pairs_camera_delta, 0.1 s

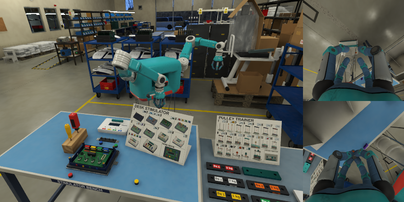R 57 41 1219, 2 89 46, 31 -44 84, 5, tips 0 -8 121, 11 0 122, 0 10 123, -8 0 121. L 639 -318 1636, 2 90 44, 95 12 -29, 32, tips 0 23 123, 23 0 123, 0 -23 123, -23 0 123. Base. Camera 800, -2 -89 -45

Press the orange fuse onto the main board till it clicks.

R: position x=-24 y=-47 z=-38 rotation rx=+0.2 ry=+6.4 rz=+3.9 grip=-5 thumb thumb_x=+0 thumb_y=+24 thumb_z=-19 index index_x=-36 index_y=+0 index_z=-34 middle middle_x=+0 middle_y=-37 middle_z=-37 ring ring_x=+31 ring_y=+0 ring_z=-29 | L: position x=+0 y=+0 z=+0 grip=+1 thumb thumb_x=+0 thumb_y=+0 thumb_z=+0 index index_x=+0 index_y=+0 index_z=+0 middle middle_x=+0 middle_y=+0 middle_z=+0 ring ring_x=+0 ring_y=+0 ring_z=+0 | base forward=+0 left=+0 turn_left=+0.0
